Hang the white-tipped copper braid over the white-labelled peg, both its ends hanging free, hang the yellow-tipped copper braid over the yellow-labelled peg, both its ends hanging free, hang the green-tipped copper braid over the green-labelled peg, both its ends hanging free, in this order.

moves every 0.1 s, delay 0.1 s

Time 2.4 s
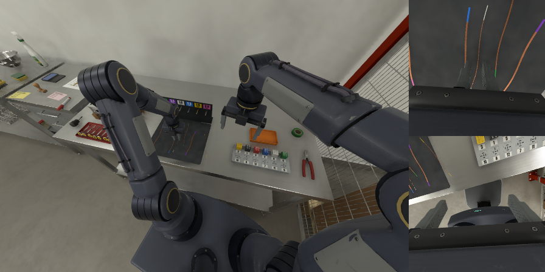C553 R528603329500600500591500459110e558536257 L457670368500600500600500490018e442550321

L501498498
hold
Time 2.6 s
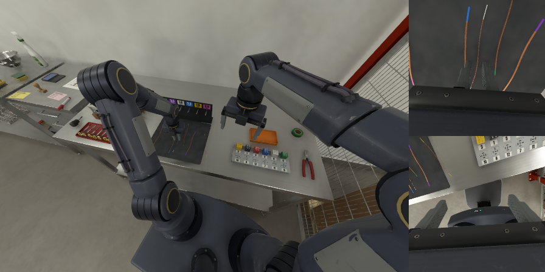C553 R528603329500600500591500459110e558536257 L457670368500600500600500490018e442550321

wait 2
L501500499
L501503500
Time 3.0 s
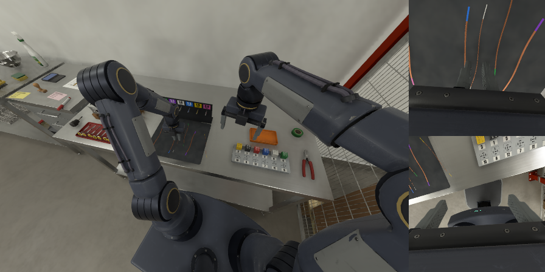C553 R528603329500600500591500459110e558536257 L457670368500600500600500490018e442550321

L501505500
L501504500
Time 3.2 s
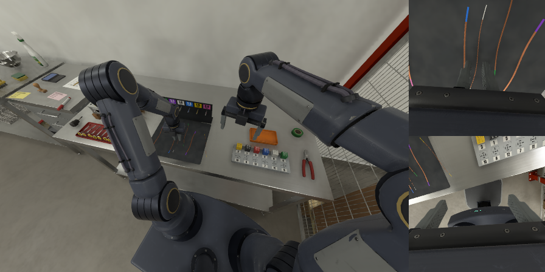C553 R528603329500600500591500459110e558536257 L457671369500600500599500490018e443550322

L501503500
L500503499
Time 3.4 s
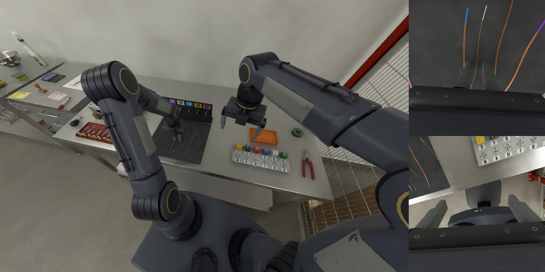C553 R528603329500600500591500459110e558536257 L457672369500600500599500490018e443551323

L500503499
L501503499
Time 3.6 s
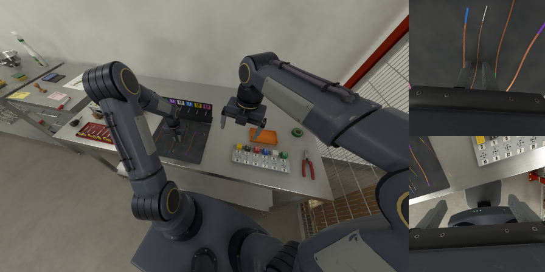C553 R528603329500600500591500459110e557536257 L457673369500600500599500490018e443551324

L501503499
L500503499
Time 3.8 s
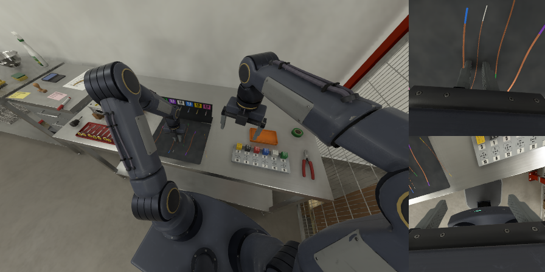C553 R528603329500600500591500459110e558536257 L457674369500600500599500490018e443552324

L500502498
L500499499
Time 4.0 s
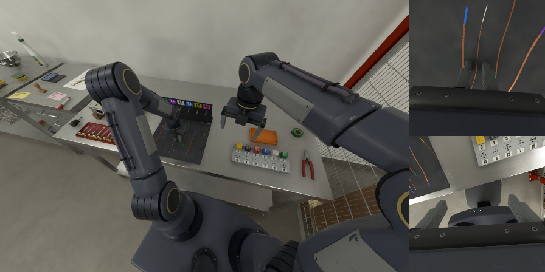C553 R528603329500600500591500459110e557536257 L457674369500600500599500490019e443552325

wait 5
L501499498500500500490
hold
hold
L500499499
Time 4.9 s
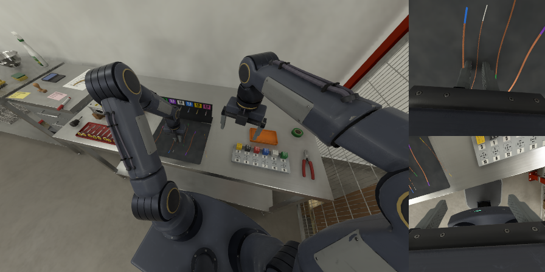C553 R528603329500600500591500459110e558536257 L457674369500600500599500490018e443552324

hold
hold
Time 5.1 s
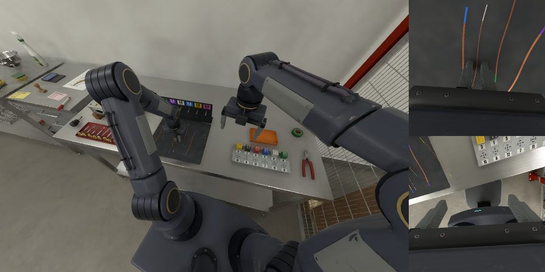C553 R528603329500600500591500459110e557536257 L457674369500600500599500490007e443552324

hold
hold
L500499499500500500497
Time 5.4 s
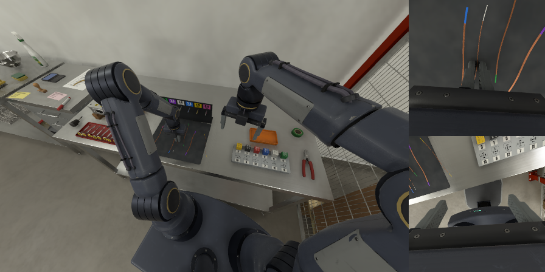C553 R528603329500600500591500459110e558536257 L457674369500600500599500490007e443552324

hold
L501498499
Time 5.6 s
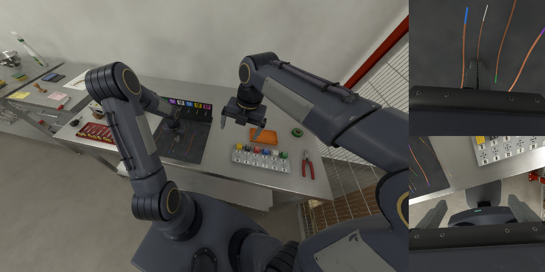C553 R528603329500600500591500459110e558536257 L457674369500600500600500490001e443552324

L501494499
L501488499500498500500
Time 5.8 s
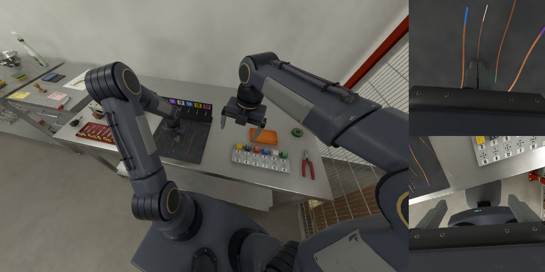C553 R528603329500600500591500459110e558536257 L457673369500600500600500490001e443551324

L500479499500495500500
L500472499500490500500
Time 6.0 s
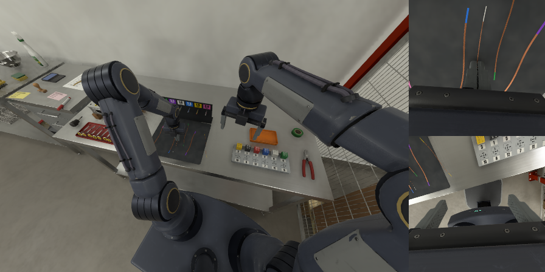C553 R528603329500600500591500459110e558536257 L457669369500600500600500493001e443550321

L500466501501485500500
L500464504500482500500
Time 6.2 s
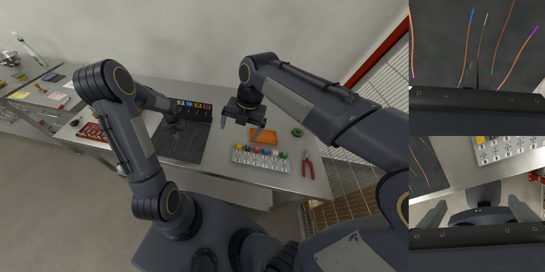C553 R528603329500600500591500459110e558536257 L457662369500600500600500504001e442546317

L500463507500481500500
L501466509500481500500
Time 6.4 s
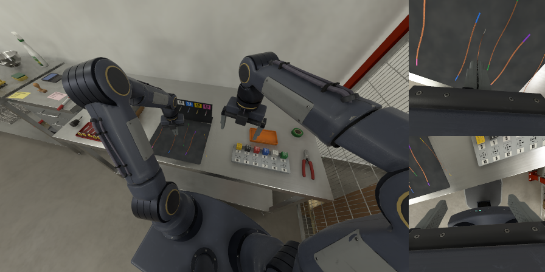C553 R528603329500600500591500459110e557536257 L457652372500600500597500523001e442544313

L500472511500481500500
L500479513500482500500
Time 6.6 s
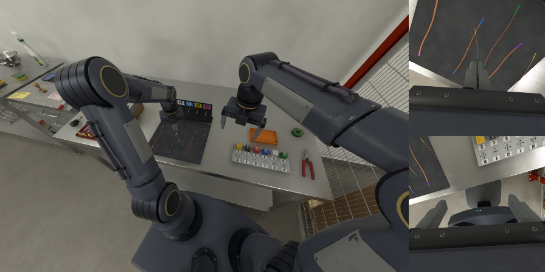C553 R528603329500600500591500459110e557536257 L457648374500600500594500533001e443543311

L500486514500482500500
L500491514500481500500
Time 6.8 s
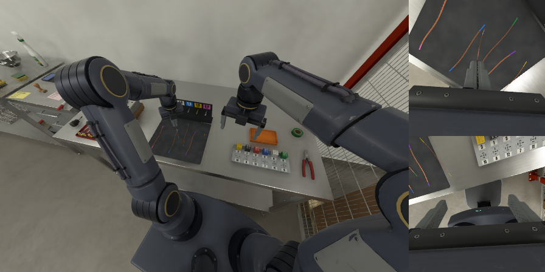C553 R528603329500600500591500459110e557536257 L457644378500600500587500549001e444543312

L500496513500481500500
L500499513500481500500
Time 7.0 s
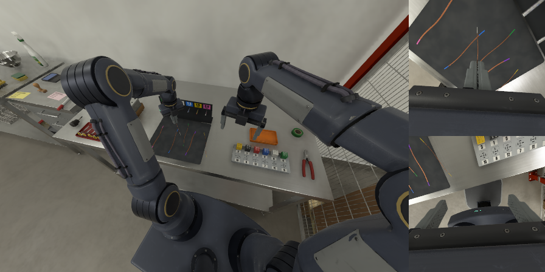C553 R528603329500600500591500459110e557536257 L456644381500600500579500561001e445544314

L500500513500481500500
L500499513500481501500
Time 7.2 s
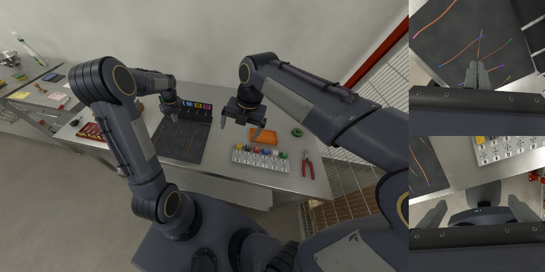C553 R528603329500600500591500459110e558536257 L456644384500600500569500572001e446545316

L500499513500481500500
L500499515501481500500
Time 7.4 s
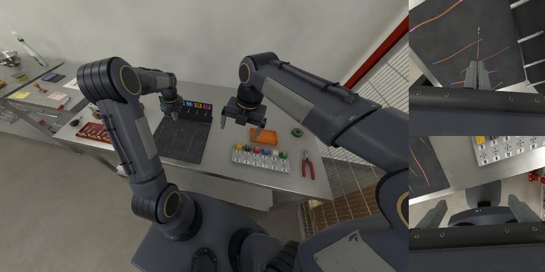C553 R528603329500600500591500459110e558536257 L456644387500600500558500582001e448546319

L501499518501482500500
L504499522500483500500
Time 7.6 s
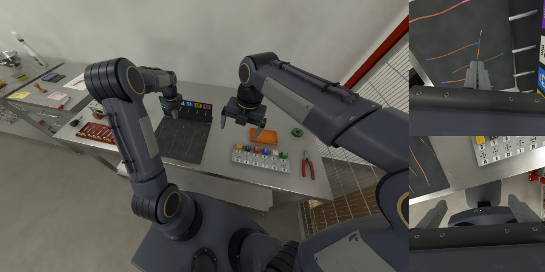C553 R528603329500600500591500459110e557536257 L456644391500600500549500587001e450548321

L505499525500487500500
L506499527500491500500
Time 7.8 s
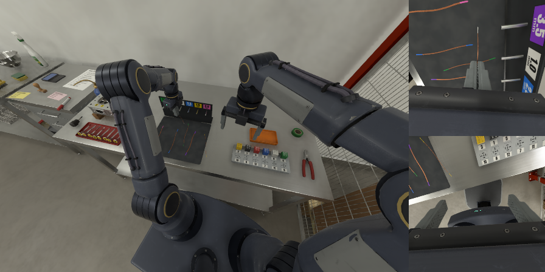C553 R528603329500600500591500459110e558536257 L457644398500600500538500593001e452551326

L506501526
L506503521501499500500
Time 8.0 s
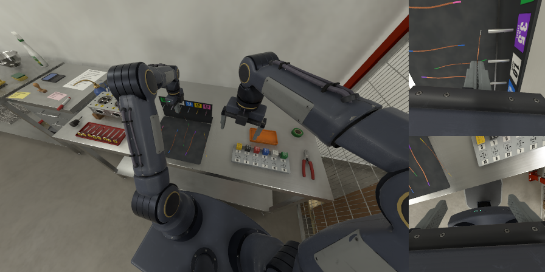C553 R528603329500600500591500459110e557536257 L458644403500600499536501593001e454555330

L504504514
L502503507
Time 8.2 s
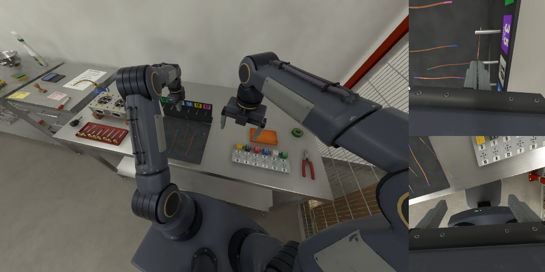C553 R528603329500600500591500459110e557536257 L459646406500600500535500594001e455557333

hold
L501499499
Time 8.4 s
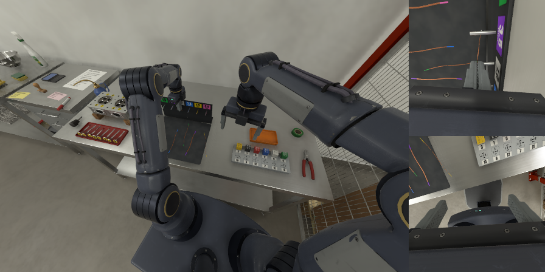C553 R528603329500600500591500459110e557536257 L459646407500600500536500593001e455558334

hold
hold
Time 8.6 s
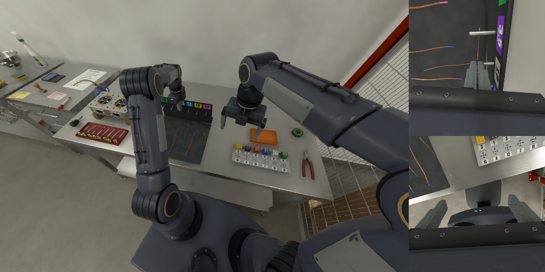C553 R528603329500600500591500459110e558536257 L459646407500600500536500593001e455558334

hold
hold
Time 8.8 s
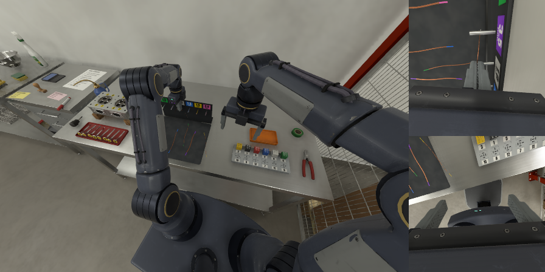C553 R528603329500600500591500459110e558536257 L459646407500600500536500593001e455558334

hold
hold
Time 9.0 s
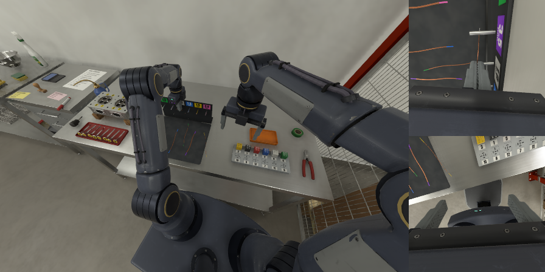C553 R528603329500600500591500459110e557536257 L459646407500600500536500593001e455558334

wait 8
L501499501
L502499502500500500508
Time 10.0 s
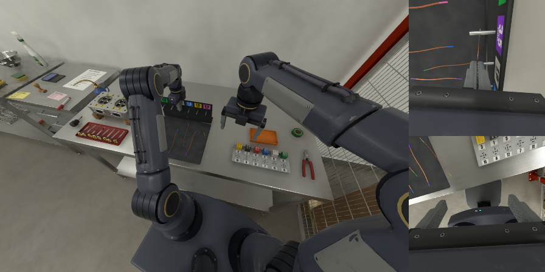C553 R528603329500600500591500459110e557536257 L459646407500600500536500593001e455558334

hold
L501498499
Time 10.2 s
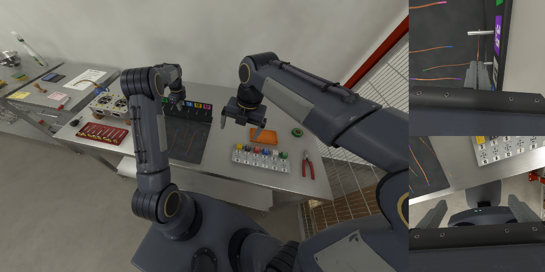C553 R528603329500600500591500459110e557536257 L460646408500600500536500593001e455559334

hold
hold
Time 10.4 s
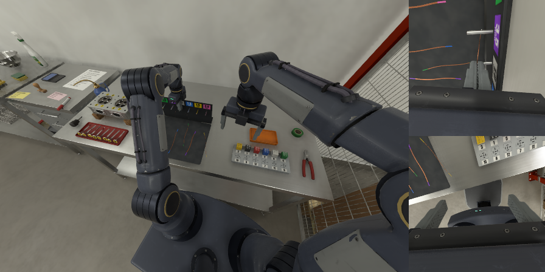C553 R528603329500600500591500459110e557536257 L460646408500600500536500593005e455559334

hold
hold
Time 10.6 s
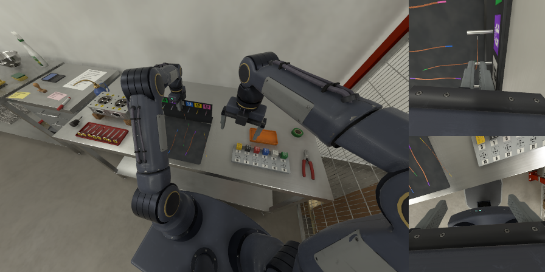C553 R528603329500600500591500459110e557536257 L460646408500600500536500593008e455559334

L500494499500502500500
L500488499500505500500
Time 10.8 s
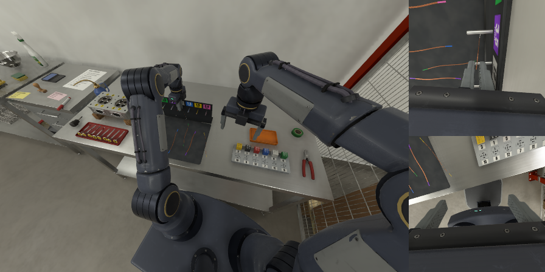C553 R528603329500600500591500459110e557536257 L460646408500600500536500593008e455558334

L500486497500509500500
L501487494500513501500
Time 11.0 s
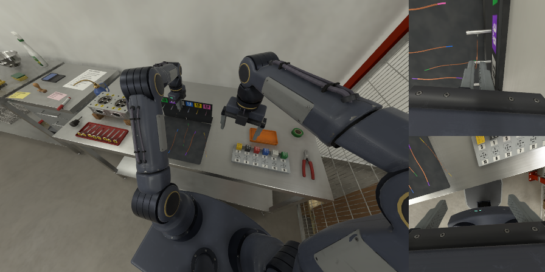C553 R528603329500600500591500459110e557536257 L460643408500600500541500591008e455557333

L502492486500515501500
L504496476500517500510
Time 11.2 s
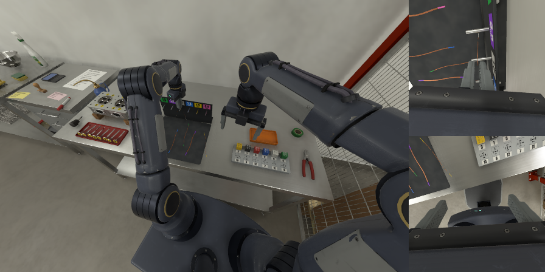C553 R528603329500600500591500459110e557536257 L460640405499600500553500585008e454555331

L509499465500516500500
L516499458500516500500
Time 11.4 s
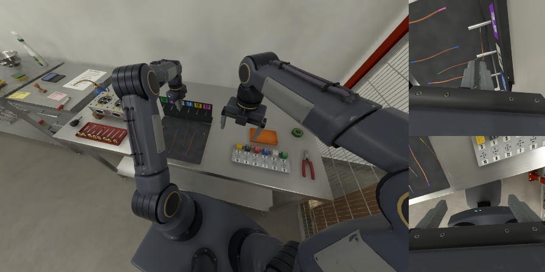C553 R528603329500600500591500459110e557536257 L462640398500600500563500578008e452551326

L524499458500517500500
L528500463500516500500
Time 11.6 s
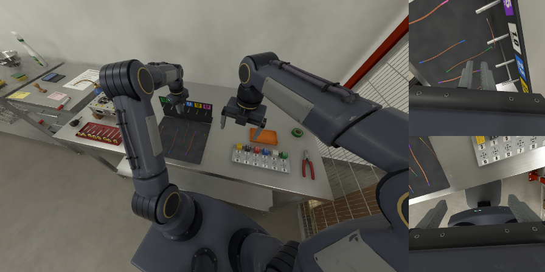C553 R528603329500600500591500459110e558536257 L465640391500600500570500571018e451547320

L530503468500516500500
L531508470499516500500
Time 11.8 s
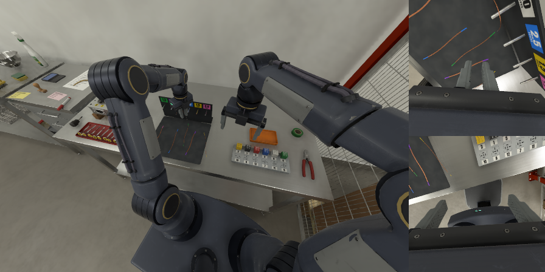C553 R528603329500600500591500459110e557536257 L471641384500600501578500562018e452545317

L532516471499516500500
L531524472500516500500
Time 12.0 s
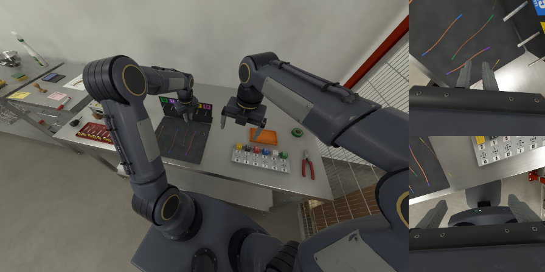C553 R528603329500600500591500459110e557536257 L478643378500600500585500552018e453544316

L532531472500516500500
L531535472500516500500
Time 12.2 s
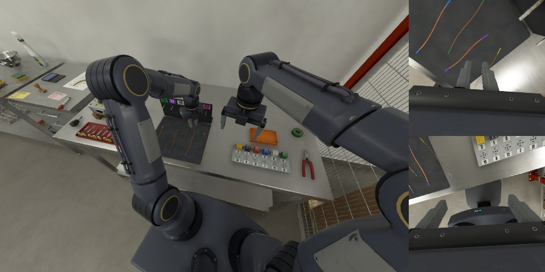C553 R528603329500600500591500459110e557536257 L487651371499600500592501538018e455544317

L528535474500516499500
L524534478500517499500e514511517
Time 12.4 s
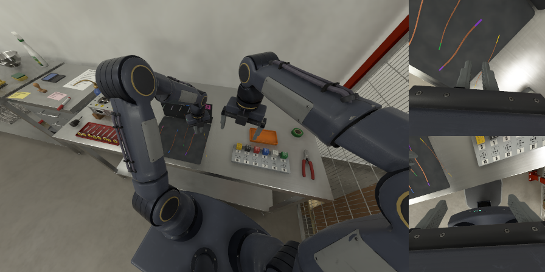C553 R528603329500600500591500459110e557536257 L493659365500600500596500526018e459546320

L517529485500516500500e511512517
L511523490500516500500e509511514
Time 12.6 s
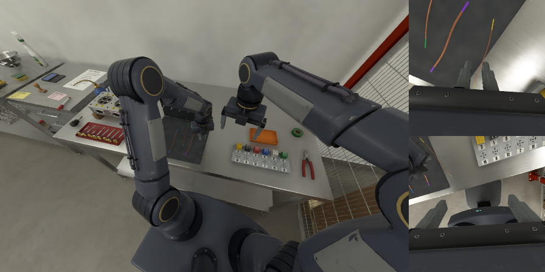C554 R534599327500600500591500458110e562532255 L502661361500600500599500516018e467545322

L505515494500513500500
L501508497500509500500
